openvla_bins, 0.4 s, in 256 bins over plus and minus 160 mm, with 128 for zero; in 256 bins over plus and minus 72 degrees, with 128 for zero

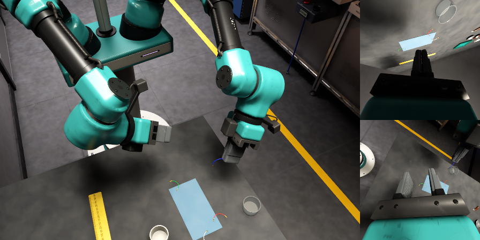R -51 31 749, 67 12 73, 73 9 -68, 39. L 126 91 755, -30 90 31, 28 40 -88, 0. Camera 1607, 0 -65 -76

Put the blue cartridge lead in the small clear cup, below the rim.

109 124 120 126 124 131 126 153 155 125 141 96 95 1
